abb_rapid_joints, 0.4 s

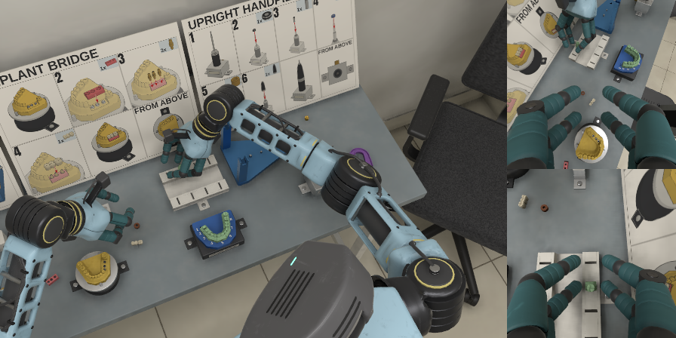R joints 65 8 -58 51 80 -75 32, 590 25 847, 0 53 -85, 100 0 0, 24, tips 19 -20 131, 19 20 131, -19 20 131, -19 -20 131. L joints 36 52 -17 121 86 -93 72, 456 183 1001, 25 -52 -82, -90 -43 0, 24, tips 19 20 131, 19 -20 131, -19 -20 131, -19 20 131. Torso joints 649. Base. Camera -30 177 2032, 41 -23 -88, -40 -92 6
T_ROB_R: MoveAbsJ [64.7,7.8,-58.5,51.1,80.1,-75.4,32.2], vmax, fine, tool0;
T_ROB_R: g_MoveTo 24.0;
T_ROB_R: Set_thumb [18.6,-20.1,131.0];
T_ROB_R: Set_index [18.6,20.1,131.0];
T_ROB_R: Set_middle [-18.6,19.7,131.3];
T_ROB_R: Set_ring [-18.6,-20.3,131.4];
T_ROB_L: MoveAbsJ [36.3,52.0,-16.6,120.5,85.6,-92.5,72.3], vmax, fine, tool0;
T_ROB_L: g_MoveTo 24.5;
T_ROB_L: Set_thumb [18.6,20.4,131.2];
T_ROB_L: Set_index [18.6,-20.3,131.2];
T_ROB_L: Set_middle [-18.6,-20.5,130.9];
T_ROB_L: Set_ring [-18.6,20.0,131.0];
Set_torso [648.8];
Set_base [0.0,0.0,0.0];

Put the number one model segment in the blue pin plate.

T_ROB_R: MoveAbsJ [64.4,7.7,-58.6,50.8,79.8,-74.8,32.0], vmax, fine, tool0;
T_ROB_R: g_MoveTo 24.2;
T_ROB_R: Set_thumb [18.6,-20.2,131.0];
T_ROB_R: Set_index [18.6,20.3,131.0];
T_ROB_R: Set_middle [-18.6,15.7,131.3];
T_ROB_R: Set_ring [-18.6,-16.3,131.4];
T_ROB_L: g_MoveTo 24.2;
T_ROB_L: Set_thumb [18.6,20.8,131.2];
T_ROB_L: Set_index [18.6,-19.8,131.2];
T_ROB_L: Set_middle [-18.6,-20.5,130.8];
T_ROB_L: Set_ring [-18.6,20.1,131.0];
Set_base [0.0,-0.1,0.0];
